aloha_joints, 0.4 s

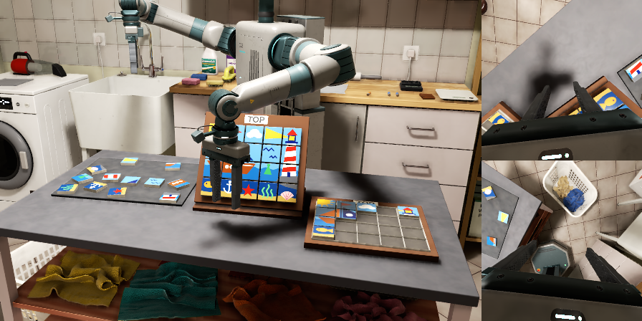R joints 115 53 -94 115 -69 98 -96, 509 -278 301, 0 0 -100, -35 -94 0, 128. L joints 105 70 -119 81 97 -76 27, 577 611 79, 0 0 -100, 30 -95 0, 60. Torso joints 670. Base. Camera 1128 1608 610, -48 -81 -35, -86 51 0
[1.828, 1.213, -2.069, 1.415, 1.698, -1.333, 0.466, 0.47, 2.012, 0.925, -1.648, 2.014, -1.211, 1.704, -1.677, 1.00, 0.670, 0.000, 0.000, 0.000]

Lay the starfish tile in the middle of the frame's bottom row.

[1.761, 0.982, -2.030, 1.323, 1.752, -1.298, 0.841, 0.47, 2.014, 0.924, -1.648, 2.012, -1.210, 1.706, -1.669, 1.00, 0.670, 0.000, 0.000, 0.000]
